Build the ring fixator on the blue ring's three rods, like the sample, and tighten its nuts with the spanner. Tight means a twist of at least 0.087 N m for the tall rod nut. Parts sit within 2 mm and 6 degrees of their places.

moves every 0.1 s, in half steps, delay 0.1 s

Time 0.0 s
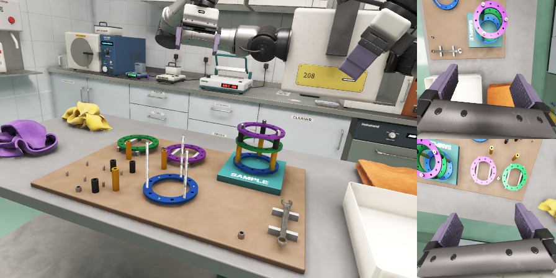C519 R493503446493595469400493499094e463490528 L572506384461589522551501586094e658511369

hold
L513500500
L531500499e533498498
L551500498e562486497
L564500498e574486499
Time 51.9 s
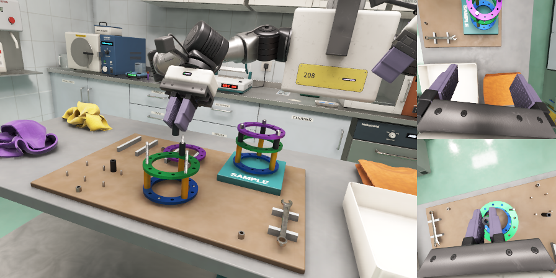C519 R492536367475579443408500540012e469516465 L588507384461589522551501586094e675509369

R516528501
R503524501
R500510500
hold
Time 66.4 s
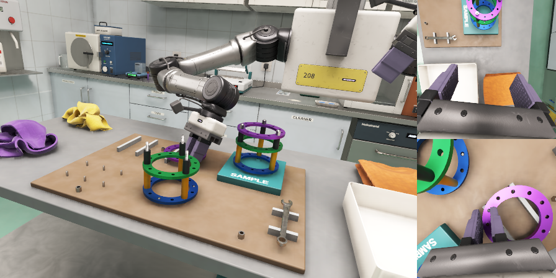C519 R496569405466590472435500576016e466526486 L588507384461589522551501586094e675509369

R500470500e494482497
R499440498e490470494
R498414496
R500404491
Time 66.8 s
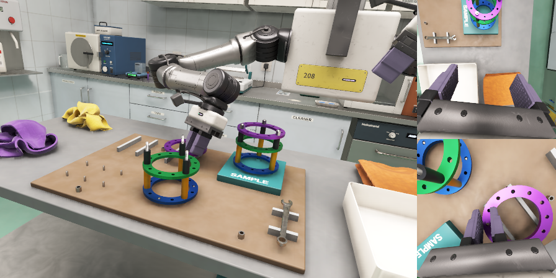C519 R496560405467590472435500576016e465521485 L588506384461589522551501586094e675509369

R499410476
R497422456
R498442431
R497464412
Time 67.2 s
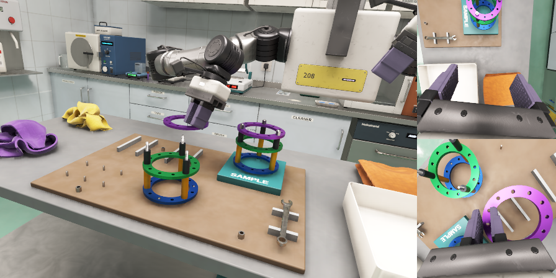C519 R495542399467590472435500576016e466517475 L588507384461589522551501586094e675509369

R496484403
R495496401
R495500408
R498504422
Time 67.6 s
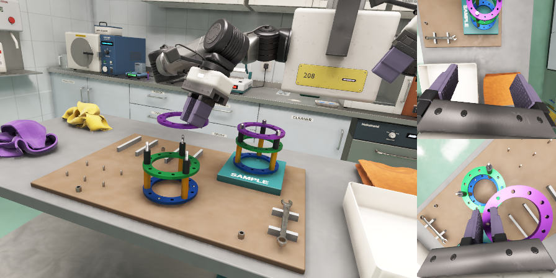C519 R495539378467590472435500576016e473517459 L588507384461589522551501586094e675509369

R498512449
R499520476
R498516492
R499508498
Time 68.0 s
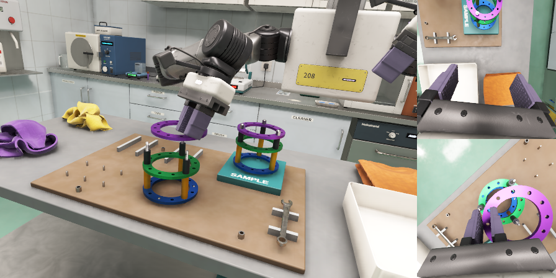C519 R494541368467590472435500576016e476518454 L588507384461589522551501586094e675509369

hold
hold
hold
R494502489
